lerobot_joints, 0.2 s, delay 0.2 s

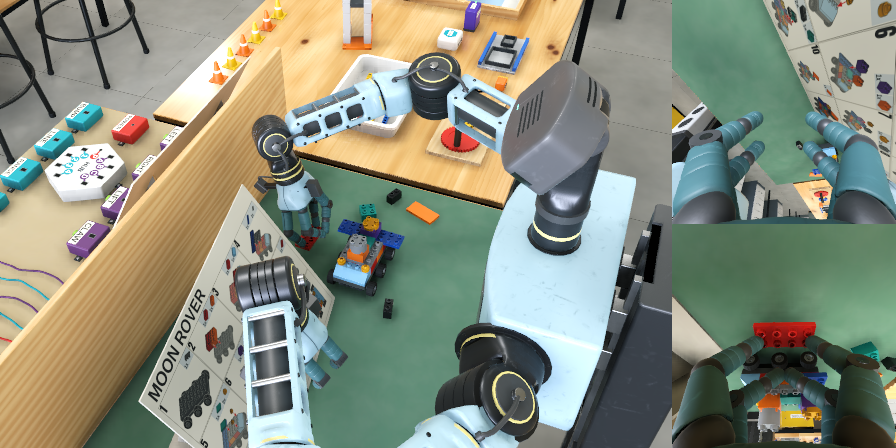R joints 96 31 -106 73 -68 93 -47, 491 -173 960, -34 1 -94, -5 -100 0, 43, tips 19 -29 131, 19 30 131, -19 7 125, -19 -6 125. L joints 123 71 -104 131 -59 86 41, 332 184 1094, -8 -25 -97, 95 -32 0, 43, tips 19 30 131, 19 -29 131, -19 -30 131, -19 30 131. Torso joints 718. Base. Camera 39 718 1973, 29 -64 -71, -92 -39 -3
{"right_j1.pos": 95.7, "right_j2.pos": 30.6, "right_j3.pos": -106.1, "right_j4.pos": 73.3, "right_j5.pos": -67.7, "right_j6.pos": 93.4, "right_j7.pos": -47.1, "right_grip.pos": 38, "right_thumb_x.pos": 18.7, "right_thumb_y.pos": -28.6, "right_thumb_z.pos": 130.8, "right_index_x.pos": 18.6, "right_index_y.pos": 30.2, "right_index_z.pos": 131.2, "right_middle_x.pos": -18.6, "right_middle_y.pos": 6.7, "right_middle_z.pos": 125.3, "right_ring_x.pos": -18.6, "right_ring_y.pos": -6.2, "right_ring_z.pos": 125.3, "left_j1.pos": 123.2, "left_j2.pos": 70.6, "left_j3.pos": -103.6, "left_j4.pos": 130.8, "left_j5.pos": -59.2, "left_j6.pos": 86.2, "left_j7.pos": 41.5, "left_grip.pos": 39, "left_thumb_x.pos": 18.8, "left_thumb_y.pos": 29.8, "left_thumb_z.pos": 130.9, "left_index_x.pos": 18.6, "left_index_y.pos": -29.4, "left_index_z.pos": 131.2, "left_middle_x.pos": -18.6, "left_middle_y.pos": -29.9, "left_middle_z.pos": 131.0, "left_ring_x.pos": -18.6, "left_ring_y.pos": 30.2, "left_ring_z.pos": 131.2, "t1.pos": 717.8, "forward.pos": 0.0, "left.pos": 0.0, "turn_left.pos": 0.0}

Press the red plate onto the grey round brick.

{"right_j1.pos": 103.7, "right_j2.pos": 41.7, "right_j3.pos": -104.5, "right_j4.pos": 90.3, "right_j5.pos": -60.1, "right_j6.pos": 89.2, "right_j7.pos": -12.0, "right_grip.pos": 25, "right_thumb_x.pos": 18.7, "right_thumb_y.pos": -7.6, "right_thumb_z.pos": 123.8, "right_index_x.pos": 18.6, "right_index_y.pos": -2.8, "right_index_z.pos": 119.3, "right_middle_x.pos": -18.6, "right_middle_y.pos": -1.5, "right_middle_z.pos": 121.3, "right_ring_x.pos": -18.6, "right_ring_y.pos": 2.0, "right_ring_z.pos": 121.2, "left_j1.pos": 123.1, "left_j2.pos": 70.6, "left_j3.pos": -103.6, "left_j4.pos": 130.8, "left_j5.pos": -59.3, "left_j6.pos": 86.1, "left_j7.pos": 41.5, "left_grip.pos": 39, "left_thumb_x.pos": 18.8, "left_thumb_y.pos": 30.0, "left_thumb_z.pos": 130.9, "left_index_x.pos": 18.6, "left_index_y.pos": -29.2, "left_index_z.pos": 131.1, "left_middle_x.pos": -18.6, "left_middle_y.pos": -29.3, "left_middle_z.pos": 131.1, "left_ring_x.pos": -18.6, "left_ring_y.pos": 30.5, "left_ring_z.pos": 131.3, "t1.pos": 718.4, "forward.pos": 0.0, "left.pos": 0.0, "turn_left.pos": 0.0}
